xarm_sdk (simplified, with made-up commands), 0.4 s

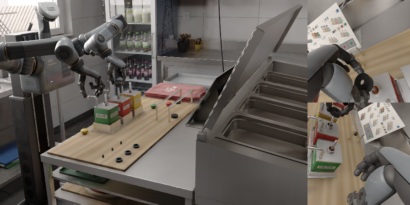R 528 -279 233, -2 -2 -100, 58 81 -3, 36, tips 17 21 124, 26 73 125, 6 73 125, -13 40 66. L 509 -21 221, -1 -1 -100, -96 -28 1, 19, tips 16 -21 123, 26 -69 125, 6 -45 63, -14 -43 56. Base. Camera 1389 -1451 649, -41 86 -31, 90 43 -2
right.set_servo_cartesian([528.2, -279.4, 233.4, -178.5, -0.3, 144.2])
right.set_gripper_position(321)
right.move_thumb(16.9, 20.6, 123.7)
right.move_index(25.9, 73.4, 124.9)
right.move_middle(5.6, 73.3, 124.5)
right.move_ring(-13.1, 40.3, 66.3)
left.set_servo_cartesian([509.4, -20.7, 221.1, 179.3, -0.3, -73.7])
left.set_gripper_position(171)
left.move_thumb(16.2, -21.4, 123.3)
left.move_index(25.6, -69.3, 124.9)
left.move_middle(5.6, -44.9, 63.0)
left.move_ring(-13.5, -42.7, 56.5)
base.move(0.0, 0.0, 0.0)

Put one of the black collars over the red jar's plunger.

right.set_servo_cartesian([528.2, -279.5, 233.3, -178.5, -0.3, 144.2])
right.set_gripper_position(323)
right.move_thumb(17.0, 21.2, 123.6)
right.move_index(26.2, 73.2, 124.9)
right.move_ring(-13.4, 39.9, 66.1)
left.set_servo_cartesian([507.8, -22.5, 211.7, 179.3, -0.3, -73.7])
left.set_gripper_position(38)
left.move_thumb(18.4, -32.1, 121.3)
left.move_index(24.6, -58.7, 121.9)
left.move_middle(5.6, -45.0, 62.9)
left.move_ring(-13.5, -42.8, 56.5)
